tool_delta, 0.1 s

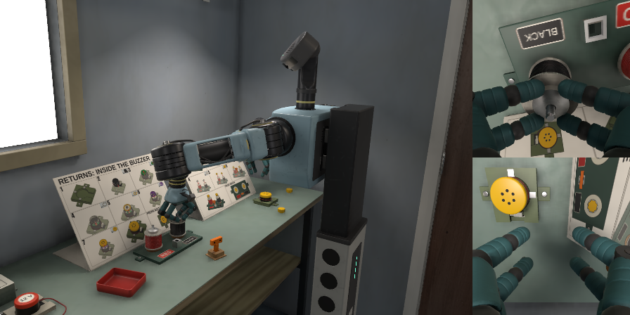R 120 497 1702, 0 100 0, -85 0 53, 42, tips 19 -29 132, 19 29 131, -19 29 131, -19 -29 131. L -194 554 1245, 0 100 0, -71 -1 -70, 10, tips 19 13 108, 19 -13 108, -19 -14 109, -19 13 108. Base. Camera 622, 1 24 97, 100 -3 0

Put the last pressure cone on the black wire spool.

R450468513500500518501i500500500m500500500r500500500 L501500485500500500511t500508500i500492500m500492500r500508500 B500500500
